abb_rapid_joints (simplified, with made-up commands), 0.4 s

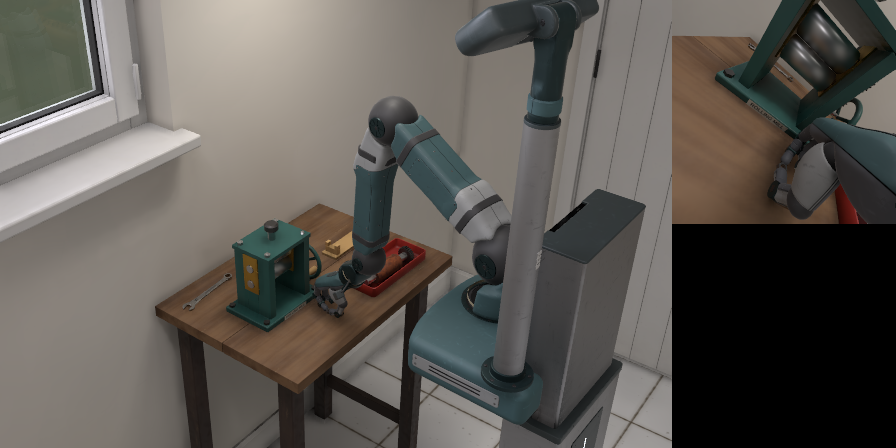R joints 8 53 124 -34 0, 521 -47 -4, 0 0 -100, 99 -13 0, 2, tips 18 34 106, 19 57 108, 6 43 66. Torso joints 658. Base. Camera -555 1240 1266, 54 -66 -52, -77 -64 0
MoveAbsJ [7.6,52.9,124.0,-34.0,0.0], v10, fine, tool0;
g_MoveTo 1.8;
Set_thumb [18.2,33.5,106.2];
Set_index [18.5,57.4,107.9];
Set_middle [6.2,43.4,66.1];
Set_torso [657.7];
Set_base [0.0,0.0,0.0];

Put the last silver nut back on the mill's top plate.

MoveAbsJ [7.7,52.1,124.3,-33.6,-0.1], v10, fine, tool0;
g_MoveTo 0.0;
Set_thumb [17.8,36.3,104.6];
Set_index [18.7,52.9,105.4];
Set_middle [6.2,44.4,62.7];
